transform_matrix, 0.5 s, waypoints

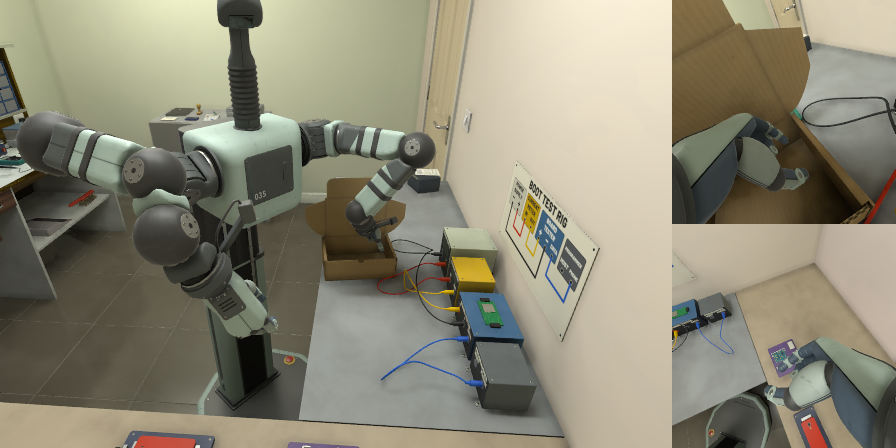R 483 -300 384, -37 65 -67, 81 -13 -57, 13, tips 12 22 104, 12 59 105, 5 36 62, -8 34 56. L 221 356 83, 27 31 -91, 75 -67 0, 27, tips 12 -12 104, 13 -66 105, 5 -36 62, -9 -34 55. Base. Camera 866 -567 788, -59 64 -49, 73 68 1
right matrix: 0.463 0.808 -0.366 0.483 0.749 -0.135 0.649 -0.300 0.475 -0.574 -0.667 0.384; gripper: 0.013; thumb: 0.012 0.022 0.104; index: 0.012 0.059 0.105; middle: 0.005 0.036 0.062; ring: -0.008 0.034 0.056
left matrix: 0.608 0.746 0.273 0.221 0.678 -0.666 0.311 0.356 0.414 -0.004 -0.910 0.083; gripper: 0.027; thumb: 0.012 -0.012 0.104; index: 0.013 -0.066 0.105; middle: 0.005 -0.036 0.062; ring: -0.009 -0.034 0.055
base: 0.000 0.000 0.000

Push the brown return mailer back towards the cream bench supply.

right matrix: 0.463 0.807 -0.367 0.483 0.749 -0.135 0.649 -0.299 0.474 -0.575 -0.667 0.384
left matrix: 0.608 0.746 0.272 0.235 0.677 -0.666 0.312 0.372 0.414 -0.005 -0.910 0.053; index: 0.013 -0.067 0.105; middle: 0.005 -0.036 0.063
